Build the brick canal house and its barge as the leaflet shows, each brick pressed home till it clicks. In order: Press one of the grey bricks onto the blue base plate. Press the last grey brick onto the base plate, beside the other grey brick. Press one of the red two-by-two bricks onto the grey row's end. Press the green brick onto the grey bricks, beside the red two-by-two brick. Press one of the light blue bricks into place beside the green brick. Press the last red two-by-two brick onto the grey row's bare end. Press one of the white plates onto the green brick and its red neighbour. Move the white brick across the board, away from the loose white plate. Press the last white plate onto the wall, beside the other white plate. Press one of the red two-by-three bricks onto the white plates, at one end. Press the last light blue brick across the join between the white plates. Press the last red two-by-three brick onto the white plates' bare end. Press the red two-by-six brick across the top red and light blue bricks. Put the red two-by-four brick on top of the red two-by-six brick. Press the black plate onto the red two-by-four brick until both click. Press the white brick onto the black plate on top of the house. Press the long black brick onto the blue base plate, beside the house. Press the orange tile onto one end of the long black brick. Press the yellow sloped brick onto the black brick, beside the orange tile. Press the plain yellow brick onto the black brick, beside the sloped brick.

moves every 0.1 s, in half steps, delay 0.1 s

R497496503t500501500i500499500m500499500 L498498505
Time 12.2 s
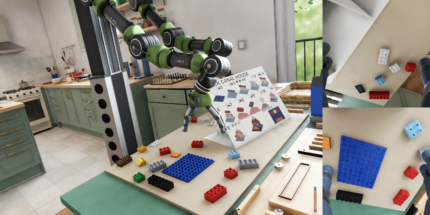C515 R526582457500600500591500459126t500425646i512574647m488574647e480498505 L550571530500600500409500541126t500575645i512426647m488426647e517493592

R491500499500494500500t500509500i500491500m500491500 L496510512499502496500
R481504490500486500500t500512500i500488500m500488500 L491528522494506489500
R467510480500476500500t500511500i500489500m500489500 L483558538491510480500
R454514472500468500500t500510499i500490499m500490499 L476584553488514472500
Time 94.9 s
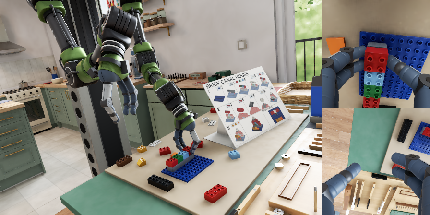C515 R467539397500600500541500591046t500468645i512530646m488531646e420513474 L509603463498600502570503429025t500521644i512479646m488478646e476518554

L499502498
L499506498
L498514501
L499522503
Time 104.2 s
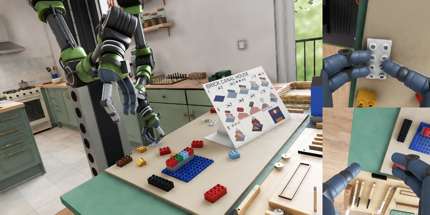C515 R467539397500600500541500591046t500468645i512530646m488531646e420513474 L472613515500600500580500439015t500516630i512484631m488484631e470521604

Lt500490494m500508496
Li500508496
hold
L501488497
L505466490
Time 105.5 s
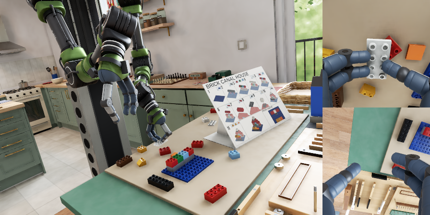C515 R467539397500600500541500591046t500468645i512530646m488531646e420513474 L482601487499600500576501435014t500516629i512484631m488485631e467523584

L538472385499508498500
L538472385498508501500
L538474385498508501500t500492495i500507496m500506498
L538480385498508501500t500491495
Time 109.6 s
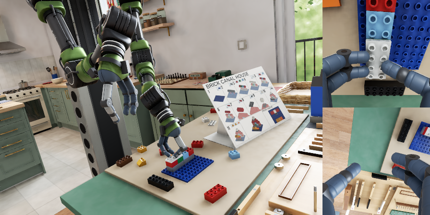C515 R467539397500600500541500591046t500468645i512530646m488531646e420513474 L494602449498600495567498426015t500515628i512483630m488484630e473514545

Lt500500499i500499500m500499500
Lt500501500i500498500m500498500
Lt500503500i500496500m500497500
Lt500505500i500495500m500495500
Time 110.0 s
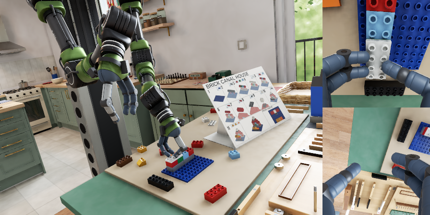C515 R467539397500600500541500591046t500468645i512530646m488531646e420513474 L494602449498600495567498426015t500516628i512483629m488483630e473514545

Lt500511501i500490501m500491500
Lt500513501i500489501m500490500
Lt500509502i500488502
Lt500503501i500497501m500497500
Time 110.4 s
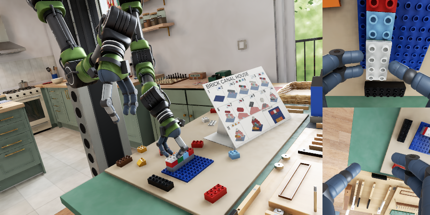C515 R467539397500600500541500591046t500468645i512530646m488531646e420513474 L494603450498600495567498426035t500526628i512474630m488474630e473514545

Li500501501m500500501
L499476503i500503500
L501440502m500501500
L501426502
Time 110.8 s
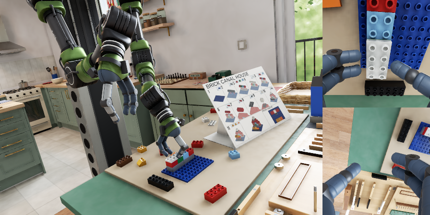C515 R467539397500600500541500591046t500468645i512530646m488531646e420513474 L494601450498600495567498426038t500528629i512473631m488473631e473514545

L499448504
L499478504
hold
hold
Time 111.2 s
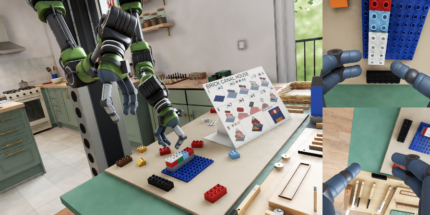C515 R467539397500600500541500591046t500468645i512530646m488531646e420513474 L494593450498600495567498426037t500528629i512473631m488473630e472516549

hold
Lt500502502i500499502m500498502
Lt500513511i500489510m500488510
Lt500529517i500471517m500471517
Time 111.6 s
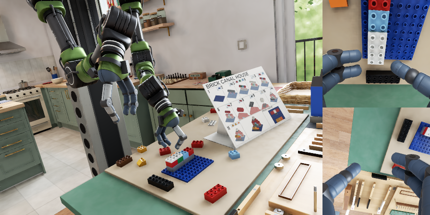C515 R467539397500600500541500591046t500468645i512530646m488531646e420513474 L494593450498600495567498426039t500529630i512472632m488472632e472516549

Lt500539514i500464514m500464514
Lt500533506i500469507m500469507
Li500483501m500483501
Lt500509499i500489499m500489499
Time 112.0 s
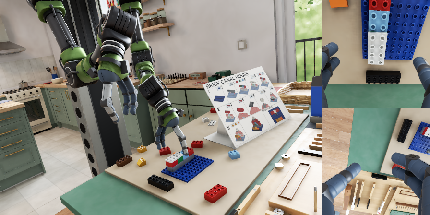C515 R467539397500600500541500591046t500468645i512530646m488531646e420513474 L494593450498600495567498426119t500569647i512434648m488433648e472516549

hold
hold
L499498528500496500500t500491500i500509500m500509500
L499498558500490500500t500488500i500512500m500512500
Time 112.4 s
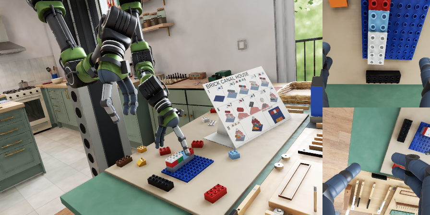C515 R467539397500600500541500591046t500468645i512530646m488531646e420513474 L494593450498600495567498426126t500575646i512426647m488426647e472516549

L498498592502484499500i500510499m500511499
L497496613502480499500t500491499i500509499m500510499
L497496626504478501500t500490499i500510499m500511499
L499498630504476501500t500489500i500511500m500512500
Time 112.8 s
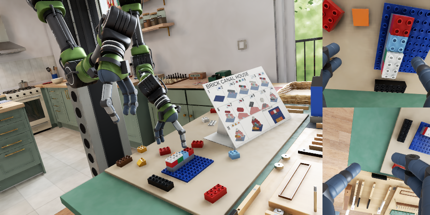C515 R467539397500600500541500591046t500468645i512530646m488531646e420513474 L494592465498600495574498433102t500561646i512441647m488441647e470520561

L498498628504476501500t500489500i500512500m500513500
L497498626504476499500t500488500i500513500m500513500
L497498626506476498500t500489500i500512500m500512500
L497498624506476498500t500489500i500512500m500512500
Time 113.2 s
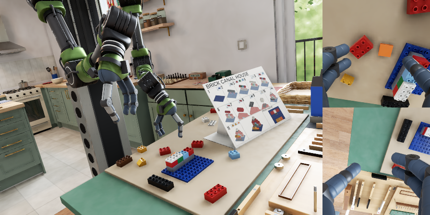C515 R467539397500600500541500591046t500468645i512530646m488531646e420513474 L493592487499600497583499444074t500547646i512455647m488457646e468523581

L497498611504480499500t500488500i500512500m500511500
L498498590502484499500t500490500i500505500m500505500
L498498556502490499500t500495500i500505500m500504500
Li500502500
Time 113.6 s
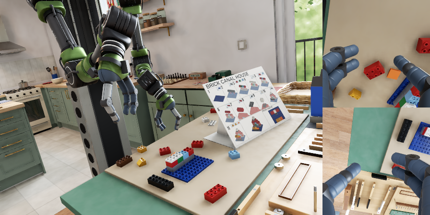C515 R467539397500600500541500591046t500468645i512530646m488531646e420513474 L493592506500600499589500455050t500534646i512466647m488467646e466522598

L500500506t500494498i500506499m500506499
Lt500497500i500501500m500501500
Lt500493498i500505499m500504499
Lt500502501i500499501m500499501
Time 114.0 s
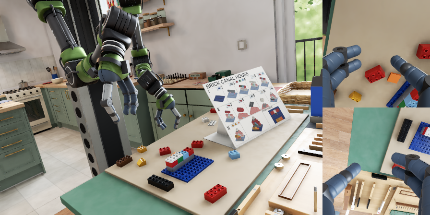C515 R467539397500600500541500591046t500468645i512530646m488531646e420513474 L493592507500600500590500456043t500530645i512470646m488470646e465522600

hold
L497498503
L497500503m500499500
hold
hold
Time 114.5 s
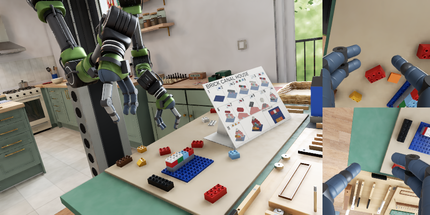C515 R467539397500600500541500591046t500468645i512530646m488531646e420513474 L493592508500600500590500456045t500532646i512469647m488469647e465522600

hold
B500501500
B503508500
B509522500
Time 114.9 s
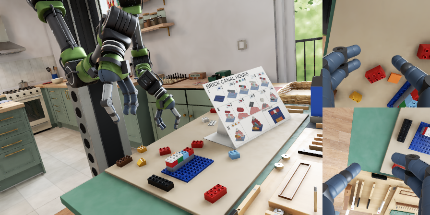C515 R467539397500600500541500591046t500468645i512530646m488531646e420513474 L493592508500600500590500456046t500532646i512469647m488469647e465522600

B515537499
B518547499
B519551499
B518547500
